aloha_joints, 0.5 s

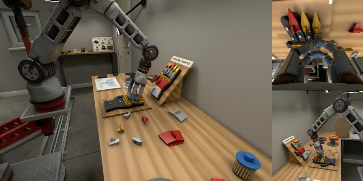R joints 22 35 99 -7 65 76, 731 -209 75, -35 3 -93, -7 -100 0, 0, tips 18 -7 145, 18 7 145, -18 4 145, -18 -5 145. Torso joints 393. Base. Camera 519 -802 409, 33 84 -43, 93 -36 0
[0.387, 0.618, 1.732, -0.118, 1.142, 1.321, 0.00, 0.018, -0.007, 0.145, 0.018, 0.007, 0.145, -0.018, 0.004, 0.145, -0.018, -0.005, 0.145, 0.393, 0.000, 0.000, 0.000]

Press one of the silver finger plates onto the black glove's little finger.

[0.390, 0.592, 1.734, -0.120, 1.178, 1.317, 0.00, 0.019, 0.022, 0.126, 0.018, -0.034, 0.115, -0.018, -0.035, 0.114, -0.018, 0.032, 0.116, 0.393, 0.000, 0.000, 0.000]
